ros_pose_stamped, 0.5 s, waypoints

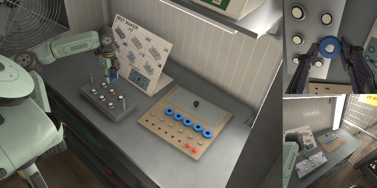R 666 146 122, 0 0 -100, 98 20 0, 42. Camera 33 -721 1074, 49 50 -71, 71 -70 0
pose: {position: {x: 0.6663, y: 0.1464, z: 0.1222}, orientation: {x: 0.633, y: 0.774, z: 0.002, w: 0.000}}
gripper: {position: 0.0422}

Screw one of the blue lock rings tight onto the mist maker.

pose: {position: {x: 0.6490, y: 0.1916, z: 0.0801}, orientation: {x: 0.508, y: 0.862, z: 0.001, w: 0.001}}
gripper: {position: 0.0366}
